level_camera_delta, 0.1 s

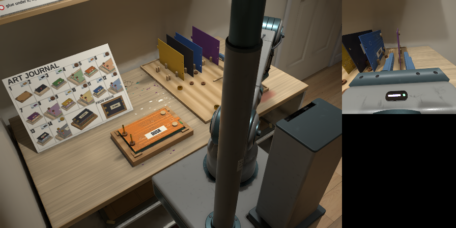R 216 773 1299, -56 0 83, 83 1 56, 28. Base. Camera 863, -4 66 75, 100 5 0

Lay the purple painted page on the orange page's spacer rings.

R494502507 B500500500
